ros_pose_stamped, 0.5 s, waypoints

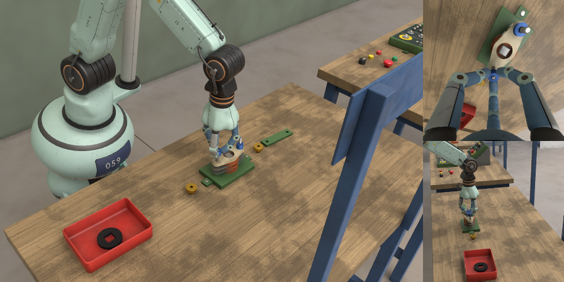R 415 46 101, -1 1 -100, 99 -14 -1, 14, tips 0 -15 146, 13 7 147, -14 8 146. Base. Camera 911 -649 791, -47 63 -61, 78 62 5
pose: {position: {x: 0.4152, y: 0.0464, z: 0.1007}, orientation: {x: -0.756, y: -0.655, z: 0.001, w: 0.009}}
gripper: {position: 0.0141}
thumb: {thumb_x: 0.0000, thumb_y: -0.0146, thumb_z: 0.1464}
index: {index_x: 0.0130, index_y: 0.0069, index_z: 0.1469}
middle: {middle_x: -0.0137, middle_y: 0.0079, middle_z: 0.1461}
base: {forward: 0.0000, left: 0.0000, turn_left: 0.000}

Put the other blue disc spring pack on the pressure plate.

pose: {position: {x: 0.4157, y: 0.0464, z: 0.0765}, orientation: {x: -0.756, y: -0.655, z: 0.000, w: 0.009}}
gripper: {position: 0.0000}
thumb: {thumb_x: 0.0000, thumb_y: -0.0106, thumb_z: 0.1444}
index: {index_x: 0.0075, index_y: 0.0034, index_z: 0.1444}
middle: {middle_x: -0.0092, middle_y: 0.0044, middle_z: 0.1441}
base: {forward: -0.0001, left: 0.0000, turn_left: 0.000}
